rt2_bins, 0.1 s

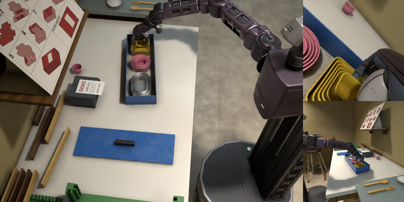R 519 -524 61, -1 0 -100, 99 -11 -1, 25, tips 12 12 104, 12 62 105, 5 37 53, -8 35 48, -18 34 44. Base. Camera 636 701 1196, -9 -60 -79, -99 14 0

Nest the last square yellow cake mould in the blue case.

0 128 128 128 128 128 128 221 128 119 129 127 136 130 128 128 128 128 128 129 128 128 129 128 128 128
